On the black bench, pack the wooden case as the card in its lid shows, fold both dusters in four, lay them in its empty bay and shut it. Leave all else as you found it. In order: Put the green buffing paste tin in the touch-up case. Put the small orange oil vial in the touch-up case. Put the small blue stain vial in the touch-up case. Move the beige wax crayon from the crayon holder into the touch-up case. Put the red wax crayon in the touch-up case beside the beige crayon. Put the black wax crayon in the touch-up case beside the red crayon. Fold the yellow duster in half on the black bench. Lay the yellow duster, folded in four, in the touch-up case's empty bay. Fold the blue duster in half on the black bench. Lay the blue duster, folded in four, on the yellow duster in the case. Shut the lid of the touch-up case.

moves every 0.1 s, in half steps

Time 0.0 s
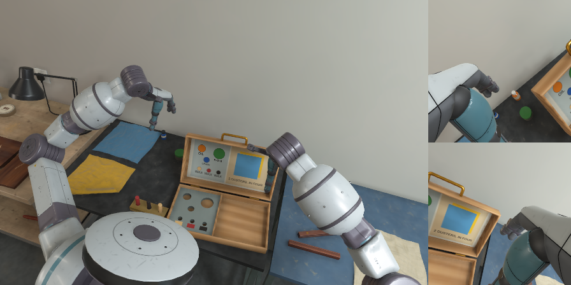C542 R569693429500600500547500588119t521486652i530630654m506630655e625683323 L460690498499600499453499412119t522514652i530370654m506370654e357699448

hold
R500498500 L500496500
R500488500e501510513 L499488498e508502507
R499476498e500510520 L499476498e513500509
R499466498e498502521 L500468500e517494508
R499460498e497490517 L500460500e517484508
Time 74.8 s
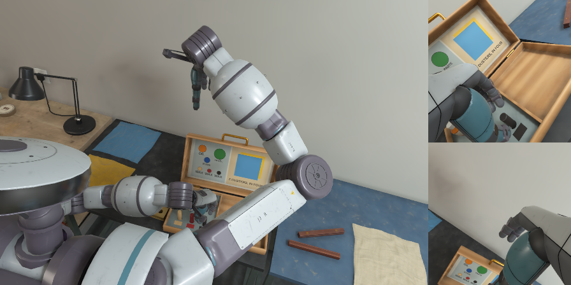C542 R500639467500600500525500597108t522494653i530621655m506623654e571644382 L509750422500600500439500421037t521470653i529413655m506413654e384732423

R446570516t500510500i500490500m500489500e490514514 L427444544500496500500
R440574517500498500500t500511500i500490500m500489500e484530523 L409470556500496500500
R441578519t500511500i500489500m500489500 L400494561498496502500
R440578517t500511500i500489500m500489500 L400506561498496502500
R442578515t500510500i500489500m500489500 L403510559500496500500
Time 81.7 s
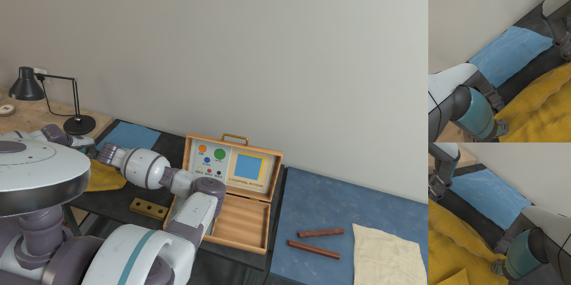C542 R412768491500600500519500598001t521544654i530564655m506566655e510706410 L366768507500600500455500411009t521460654i530431655m506430655e281696399

R502508502t500503499m500495500 Lt501493499i500507499m500506499
Rt501510497i499492498m500497499 Lt501493500i500506500m500505500
Rt502522492i499484494m500493496 Lt501494500i500505500m500505501
Rt503533487i498479490m501491494 Lt501496499i500503499m500501500
Rt504534487i498477490m501491495 L498510500t502483495i499511496m501505498
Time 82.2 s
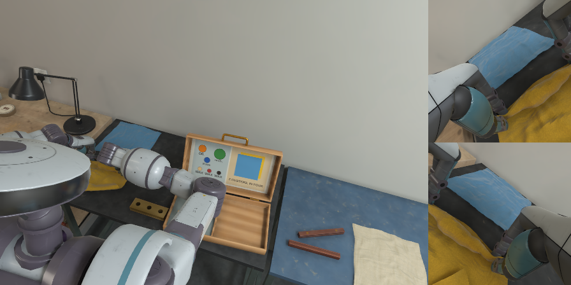C542 R412768491500600500519500598000t521545654i530563655m506563654e510706410 L367768507500600500455500411000t521457655i530436655m506437655e281696399

Ri497478490 Lt503472490i499518493m501509495
R500510502 L498508500t504464486i498521490m501511494
Lt504465486i497519491
Li494516492
L496508503i496519491
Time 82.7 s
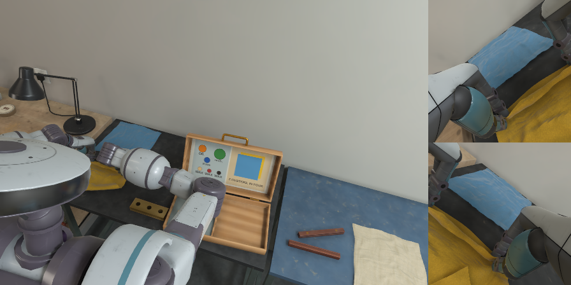C542 R412768491500600500519500598000t520546654i530563655m506563654e510706410 L367768507500600500455500411000t519454654i530438655m506438654e281696399

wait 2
R502496502 L496496503
R502484502 L496482503
R503470504 L498468502
R502462502 L498462498
R500468498 L500468498
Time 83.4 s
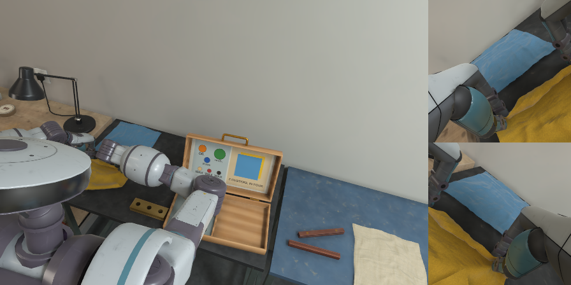C542 R412763492500600500519500598000t520546654i530563655m506563654e510704411 L367763507500600500455500411000t519454654i530438655m506438654e280694399

R500478498 L498476500
R500490500 L498488502
hold
hold
hold
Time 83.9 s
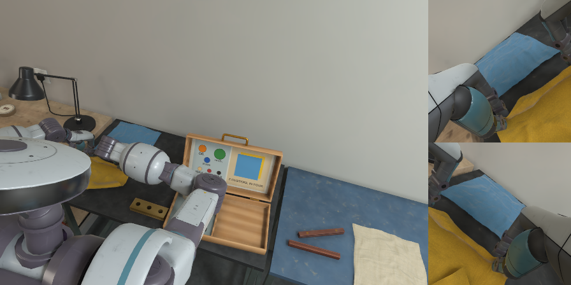C542 R412760492500600500519500598000t520546654i530563655m506563654e510703412 L367760507500600500455500411000t519454654i530438655m506438654e279693399

hold
R499488486500500502500e510492500 L495486487500500498500
R497472472501500504500e518490499 L493472471499500496500
R493448452501500506500e526488495 L489448451499500494500
R491436439501500508500e527492493 L488436437497500493500
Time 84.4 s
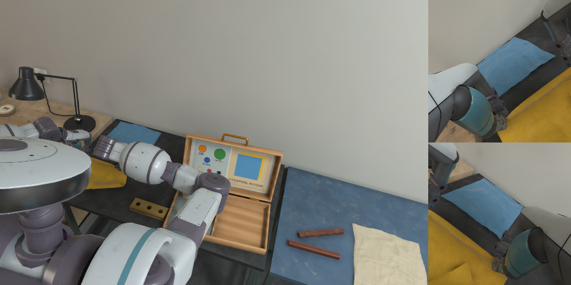C542 R411753485497600501519500598000t520546654i530563655m506563654e513702411 L366753501503600500455501411000t519454654i530438655m506438654e276688395

R489426431502498510500e529490493 L485426432496500491500
R489426431502498510500e526490495 L485426430496500491500
R487426431501500508500e520490496 L485424430494500491500
R489426431501500508500e516488499 L485424430494500491500
R487424431501500508500e512488500 L485422430494500489500
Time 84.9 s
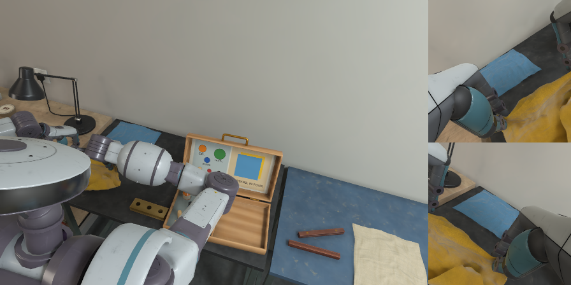C542 R408736470489599504518498598000t520546654i530563655m506563654e519699410 L363736486510599497456502410000t519454654i530439655m506438654e264669384

R489426429501498508500e509488502 L484424428496500489500
R487422429502500510500e505488503 L484422428496500489500
R490428435501500508500e503488506 L487428431494500491500
R496454458501500506500 L494454454
R502490487 L503488483
